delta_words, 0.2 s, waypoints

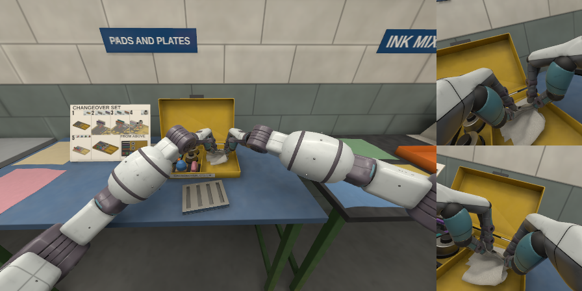R 44 375 654, -37 86 34, -7 -39 92, 0, tips 18 42 153, 27 55 152, 6 60 153. L -25 376 653, 37 87 34, -7 39 -92, 0, tips 18 -45 152, 31 -57 153, 5 -60 154. Base. Camera 1301, 0 48 88, 100 0 0

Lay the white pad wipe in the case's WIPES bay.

R down 15 near 12 tipaway 1t506526490i502488495m500493496 L down 14 near 12 tipaway 1t506475490i497514493m502509495 B500500500
